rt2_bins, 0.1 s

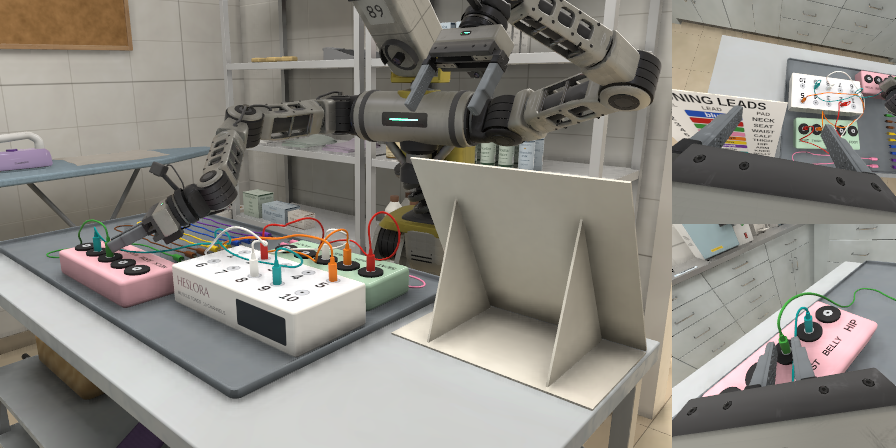R 702 -273 86, 64 -64 -43, -71 -71 0, 21. L 503 283 339, 60 -16 -79, -26 -97 0, 110. Base. Camera 1294 659 388, -78 -57 -26, -58 81 -2

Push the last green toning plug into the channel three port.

0 123 131 138 136 136 121 206 128 128 128 128 128 128 0 128 128 128
